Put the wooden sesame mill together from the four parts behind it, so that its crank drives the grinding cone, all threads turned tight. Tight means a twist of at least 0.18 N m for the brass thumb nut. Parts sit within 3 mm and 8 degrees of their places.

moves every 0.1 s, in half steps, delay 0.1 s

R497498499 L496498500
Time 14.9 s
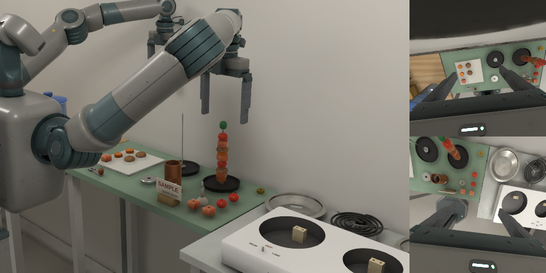C518 R515603603500600500577500436128e494540520 L465603728500600500577500436128e385552701

R497494499 L496494500
R497484499e503486505 L496486500e508494498
R496470500e503472505 L496472497e506478499
R496454500e503456505 L496456497e506462499
R496442500e501448506 L495442498e509454496
R496434500e499444507 L496434500e513452494
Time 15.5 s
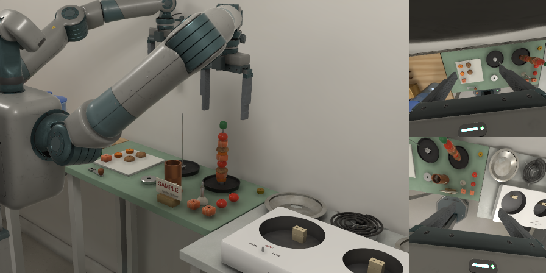C518 R515598603500600500577500436128e494534520 L465598728500600500577500436128e385546701

R497436499e501444506 L496436500e511452495
R497438499e501444506 L497440499e510452497
R497442499e503444505 L497444499e508452498
R496440500e501444506 L497442499e508450498
R496442500e501444506 L495442498e508450498
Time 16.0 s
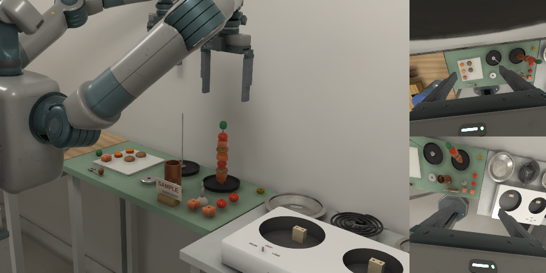C518 R515585603500600500577500436128e494522520 L465585729500600500577500436128e386534700

R496444500e501446506 L495444498e508452498
R496446500e503448505 L495446498e508454498
R496446500e503448505 L496446500e508454498
R496446500e503448505 L496448500e508454498
R497446499e503448505 L496448500e508454498
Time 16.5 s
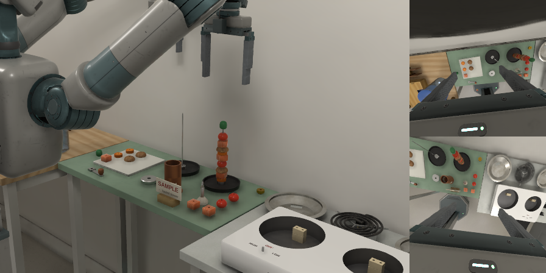C518 R515573603500600500577500436128e494510520 L465573728500600500577500436128e386523700

R497446499e503448505 L495448498e508454498
R497452499e504450504 L495452498e507456501
R496462500e506454504 L495462498e504460504
R496478500 L496478500e504476504
hold
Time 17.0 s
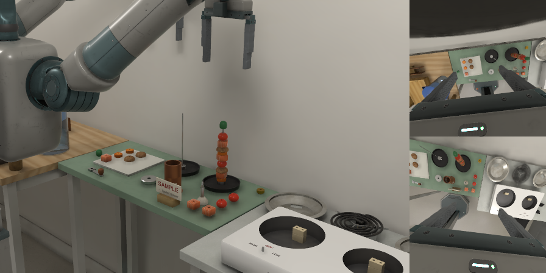C518 R515564603500600500577500436128e494500520 L464563728500600500577500436128e385512701

hold
hold
hold
hold
hold
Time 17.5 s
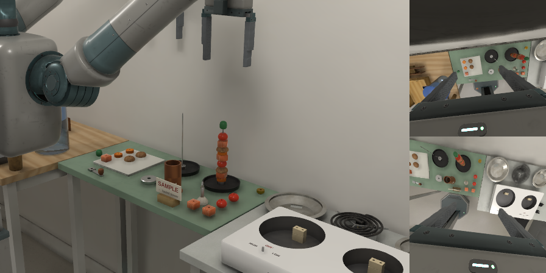C518 R515563603500600500577500436128e494500520 L465563729500600500577500436128e385512701

R493514490500500500460
R495534480500500500460
R494568465500500500460
R495592453500500500460
R492610444500500500460
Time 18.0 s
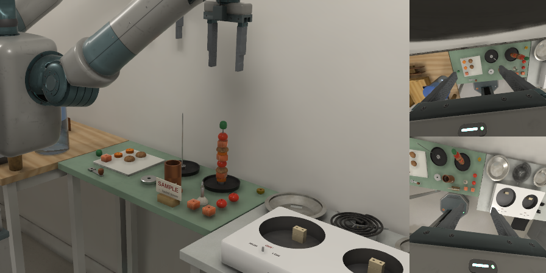C518 R515571599500600500577500436068e497506514 L464563729500600500577500436128e385512701

R491616442500500500487
R489618443
R489618443
R489618443 L496498500
R491618442499500498500
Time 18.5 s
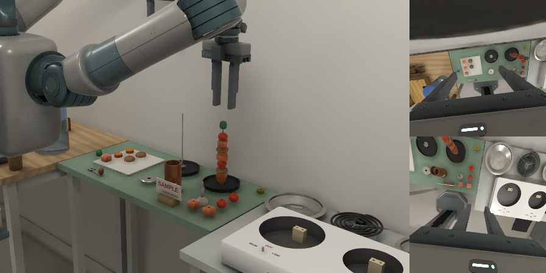C518 R514596587500600500577500436040e502526501 L464563728500600500577500436128e385512701

R491616442
R491616442e511640445
R489618452e506634454
R488618466
R484604490e513592498
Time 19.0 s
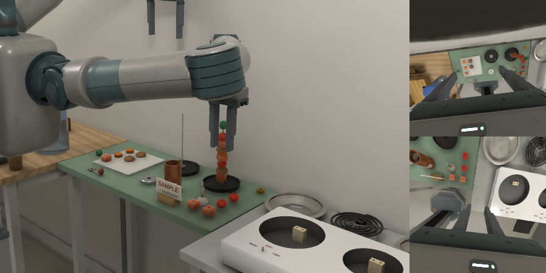C518 R513622576500600501577501436040e504553490 L465563728500600500577500436128e385512701

R483588511e522642513 Le510506497
R483574529e527690531
R486560547e526712556
R484550562e525702586
R481540579e526668607
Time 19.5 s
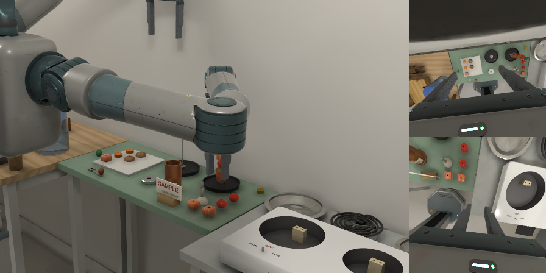C518 R510640580500600500577500436040e509587498 L465563729500600500577500436128e385512701

R479536597e533616620
R478532614e537574629
R476532623e539544633
R476532628e536526632
R476534628e532510627
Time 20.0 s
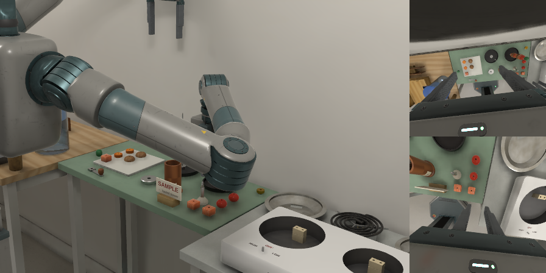C518 R506648602500600499577500436040e516604525 L464563729500600500577500436128e385512701

R477536625e528496624
R477538621e520496617
R480542613e509510609
R484542584
R488540548
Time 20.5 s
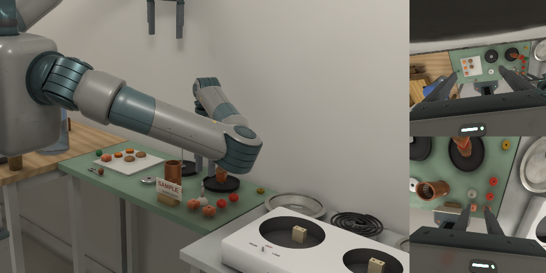C518 R502657628500600499577499436040e520606549 L465563729500600500577500436128e385512701

R494526519
hold
R497502499
R497500499502500499500
hold
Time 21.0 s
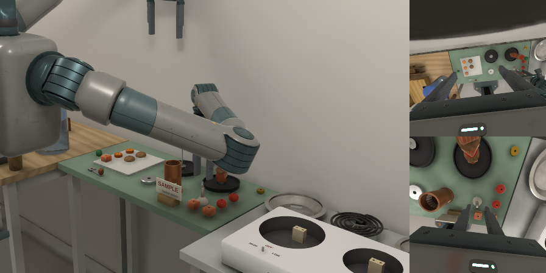C518 R502661632500600500577500436040e519608551 L465563728500600500577500436128e385512701

hold
R496506500
R496518500
R494536501
R494546501
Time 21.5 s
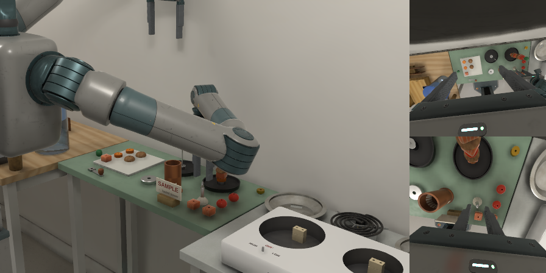C518 R501664633500600500577500436040e519609550 L465563729500600500577500436128e385512701

R496546500
R498536501
R497524499
R498514501
hold
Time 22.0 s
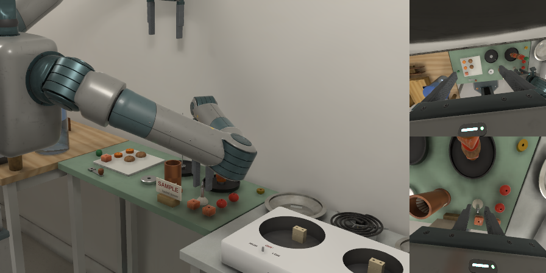C518 R501672633500600500577500436040e517612550 L465563729500600500577500436128e385512701

hold
hold
R496498500500500500460
hold
hold
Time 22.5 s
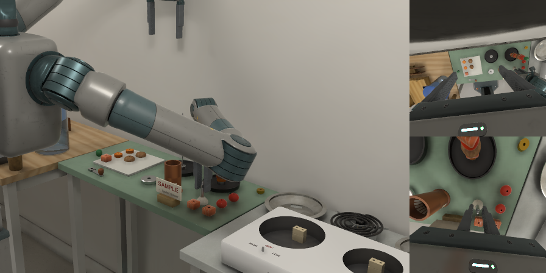C518 R501673633500600500577500436011e517612550 L465563729500600500577500436128e385512701

R497498499
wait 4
R495496498
hold
hold
hold
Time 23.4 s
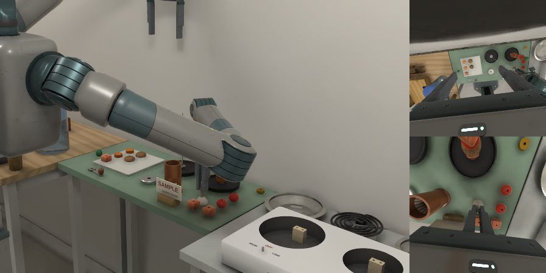C518 R501673633500600500577500436011e517612550 L465563728500600500577500436128e385512701

hold
R497480499
R497458499
R496424502500508500500
R493396504500516500500e520452522
R485380510500526500500e528424533
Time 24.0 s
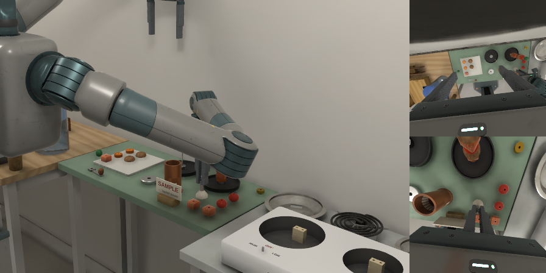C518 R501663633500600500574500433011e519608551 L465563728500600500577500436128e385512701

R473378518500532500500e532400542
R455392536500536500500e526404565
R436412552500538500500e516416586
R419440567500538500500e505434605
R410466576500536500500e494450614
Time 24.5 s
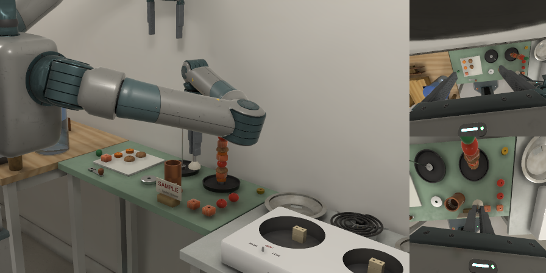C518 R491642641501600500555500416011e524589565 L465563728500600500577500436128e385512701

R408488577500532500500e486476612
R415502571501528502500
R436514552501518502500
R461520530500510500500
R481518512500504500500
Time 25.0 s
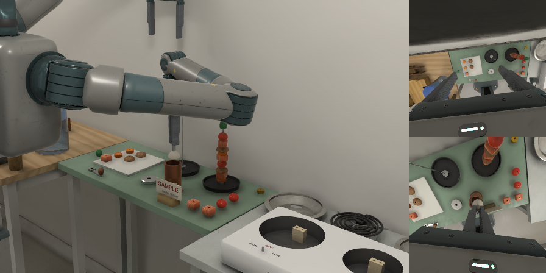C518 R476642654501600500539499408011e521588584 L464563729500600500577500436128e385512701

hold
hold
hold
hold
R502498499502500499500
R505500497
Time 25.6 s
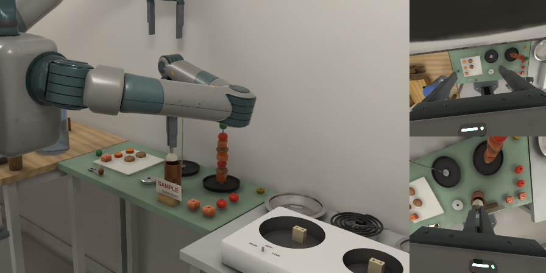C518 R475644655501600500538500408011e520589585 L465563729500600500577500436128e385512701

R505506497
R502514499
R498528501
R496538502
R496546500
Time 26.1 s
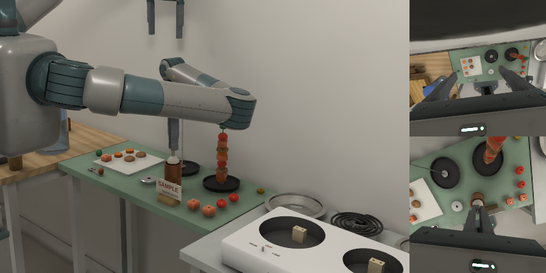C518 R476648655501600500538500408011e520591583 L465563729500600500577500436128e385512701

R497544499
R496540497
R497532499
R497524499
R497516499
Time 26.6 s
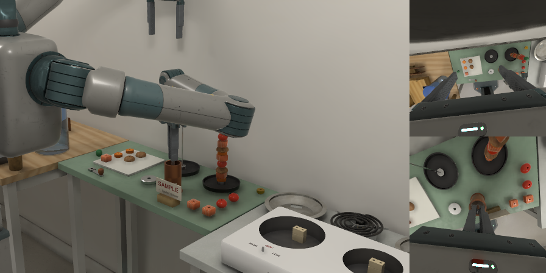C518 R476657655501600500538500408011e519596582 L465563728500600500577500436128e385512701

R497508499
hold
hold
hold
R497498499500500500519
hold
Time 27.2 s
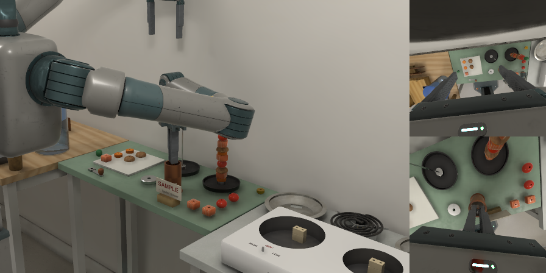C518 R476658655501600501538500408014e519596582 L465563729500600500577500436128e385512701

hold
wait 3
R497478499
R493460499
R470448502
R440456505500502500540
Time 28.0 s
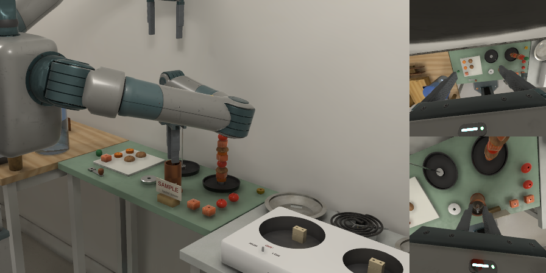C518 R476654655501600501538500408030e519594583 L465563729500600500577500436128e385512701

R412492517500502500540
R401528534500504500533
R409558559
R430568579500504500500
R453580581500504500500
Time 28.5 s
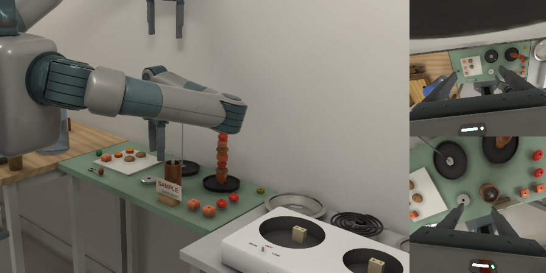C518 R459657662501600501536500407082e512599599 L464563729500600500577500436128e385512701

R471588568
R485580541
R494562519
R498534505
hold
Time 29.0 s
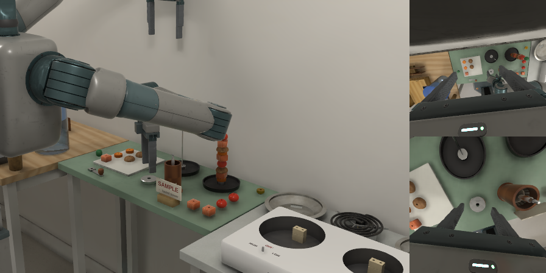C518 R454673673501600500535500406082e505608606 L464563729500600500577500436128e385512701

hold
R499500498500502500500
hold
R499498498
hold
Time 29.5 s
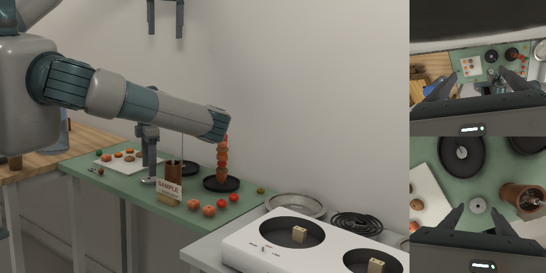C518 R454674673500600500534500406082e505608605 L464563729500600500577500436128e385512701

hold
R499506498
R496516497
R496528497
R496536497
R499534498
R499530498
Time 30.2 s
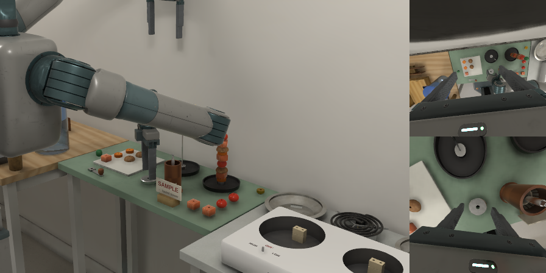C518 R454679673500600500534500406082e504611605 L464563729500600500577500436128e385512701

R499520498
R499512498
R497504499
hold
R497498499500500500460
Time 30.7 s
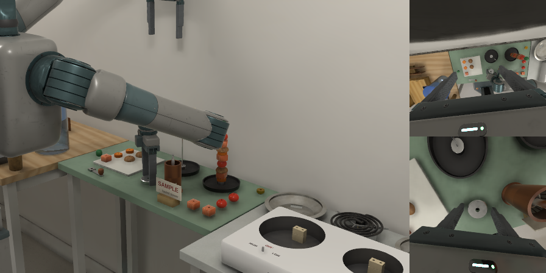C518 R454683673501600500534500406082e504612604 L464563729500600500577500436128e385512701

R497498499500500500460
R499498498500500500460
R499498498500500500490
R499498498500500500490
R497498499500500500490
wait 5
R499482498
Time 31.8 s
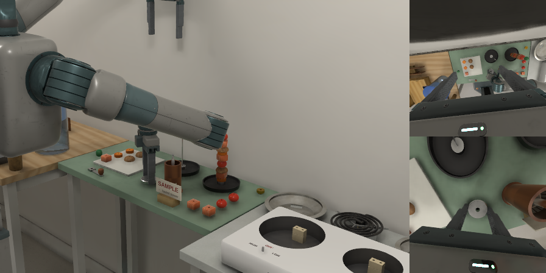C518 R454683673500600500534500406058e504612604 L464563729500600500577500436128e385512701

R499462498
R499428498
R501402497
R505384493
R515380486
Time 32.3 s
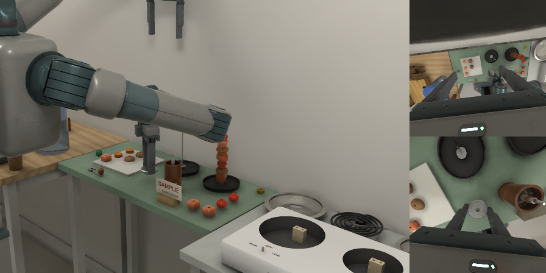C518 R454668672500600501534500406058e506605606 L464563729500600500577500436128e385512701

R529386472
R543394461
R561414447498498501500
R574434437
R580458431
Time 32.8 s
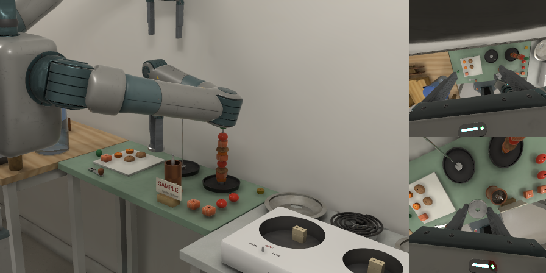C518 R464647664500600500535500406058e515592597 L464563729500600500577500436128e385512701

R577474435
R557496452
R532510471
hold
hold
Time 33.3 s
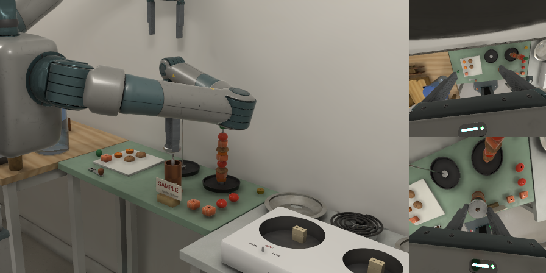C518 R476646655500600500535500406058e520590584 L465563728500600500577500436128e385512701

R497500499
hold
hold
R497498499
R498500501502500499500
R496506502
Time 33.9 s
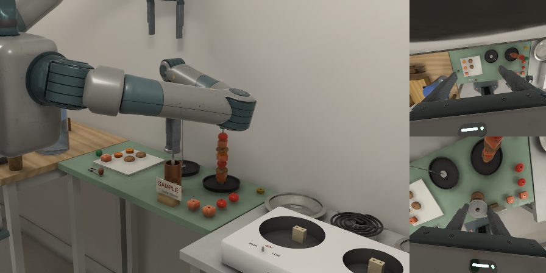C518 R476647655500600500535500406058e520591583 L465563728500600500577500436128e385512701

R496516502501500497500
R497526499
R497532499
R497534499
R497532499
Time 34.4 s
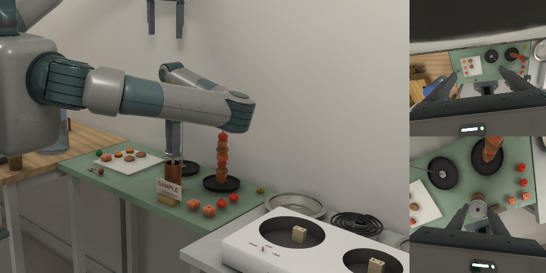C518 R476651655501600500535500406058e520594583 L465563729500600500577500436128e385512701

R497530499
R497524499
R497520499
R498512501
R497506499
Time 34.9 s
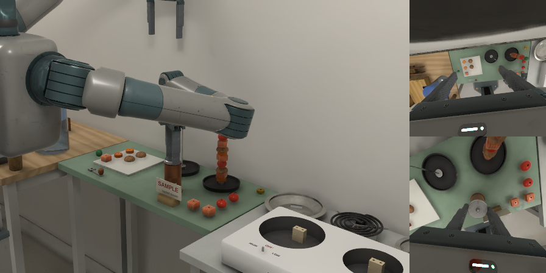C518 R476658655501600500535500406058e519597582 L465563729500600500577500436128e385512701

hold
hold
R497500499500500500518
hold
hold
hold
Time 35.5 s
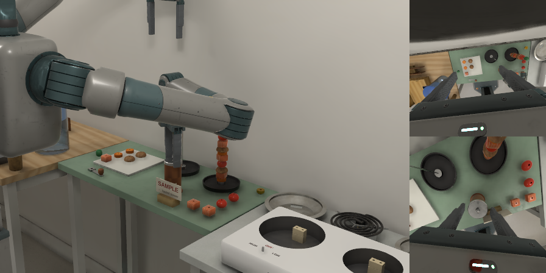C518 R476658655501600500535500406076e519597582 L465563729500600500577500436128e385512701

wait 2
R497476499
R492456502500502500500
R470442515502508499500
R439446530500516500500
R408472548500528500500
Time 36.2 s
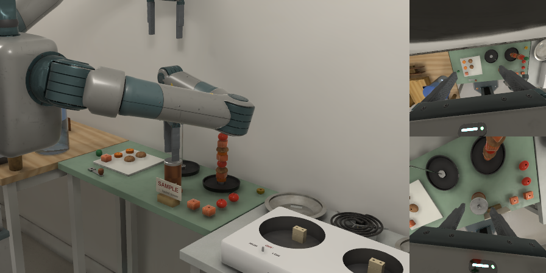C518 R472651657501600501531501405076e518594587 L465563728500600500577500436128e385512701

R389498560500538500500e454500610
R380522564500546500500e445502614
R378530565500552500464e437510612
R380534564500556500500
R379534562503560501500
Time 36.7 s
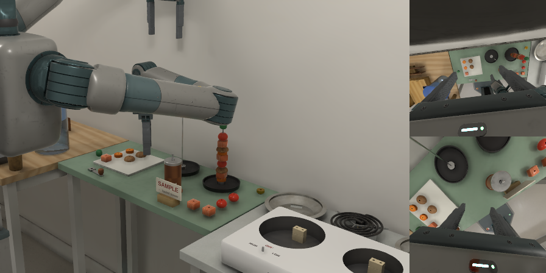C518 R448654670501600500498500400044e506595611 L464563729500600500577500436128e385512701

R379536562503562501500
R377536563503562501500
R378536565503562501500
R378536565503560501500
R380536564503558501500
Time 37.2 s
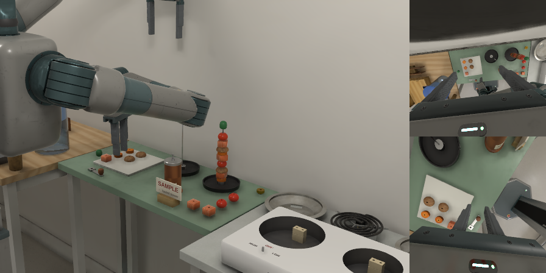C518 R422662684501600500454500411040e486604630 L464563729500600500577500436128e385512701

R382536563503554501500
R387540560503548501500
R395544554503540501500
R426544539503528501500
R457540521
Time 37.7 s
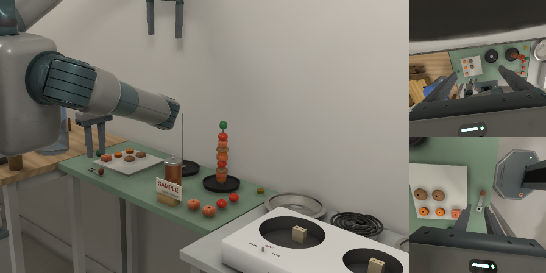C518 R399671697501600500427500431040e463611642 L464563729500600500577500436128e385512701

R486526507502506499500
hold
hold
hold
hold
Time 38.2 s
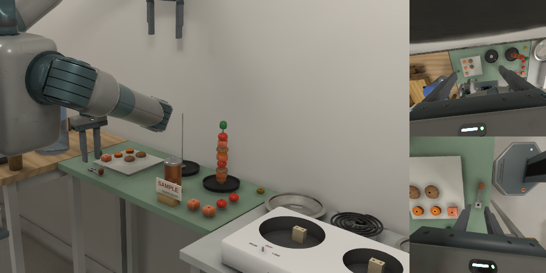C518 R398675698501600500425501433040e461612643 L464563729500600500577500436128e385512701

hold
hold
R501498497
R503498496
hold
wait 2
